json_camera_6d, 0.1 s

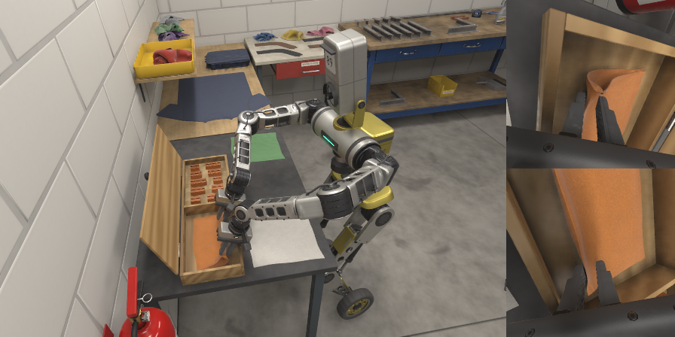R -122 190 1281, -37 76 53, -92 -22 -33, 16. L -99 292 1148, -37 76 53, -92 -21 -33, 16. Base. Camera 1793, -5 -78 -62
{"right": {"position": [-0.122, 0.190, 1.281], "rotation": [0.135, 0.614, -0.778, -0.917, -0.219, -0.332], "gripper": 0.016}, "left": {"position": [-0.099, 0.292, 1.148], "rotation": [0.138, 0.613, -0.778, -0.918, -0.215, -0.333], "gripper": 0.016}, "base": [0.000, 0.000, 0.000]}

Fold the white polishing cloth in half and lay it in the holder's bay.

{"right": {"position": [-0.119, 0.183, 1.276], "rotation": [0.135, 0.614, -0.777, -0.919, -0.216, -0.330], "gripper": 0.016}, "left": {"position": [-0.096, 0.285, 1.143], "rotation": [0.139, 0.613, -0.778, -0.918, -0.214, -0.333], "gripper": 0.016}, "base": [0.000, 0.000, 0.000]}
